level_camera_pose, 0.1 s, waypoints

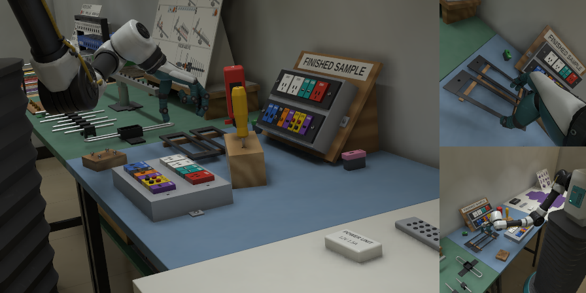R -126 358 1730, 0 100 -1, 93 0 37, 70, tips 15 4 124, 24 89 125, 7 89 125, -10 40 66, -21 39 60. Base. Camera 455, -3 25 97, 99 10 0
R469589682500600499593500537070t500500500i500500500m500500500r500500500l500500500 B500500500

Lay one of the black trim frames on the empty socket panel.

R469596685502600501593498538070l499500500 B501500500
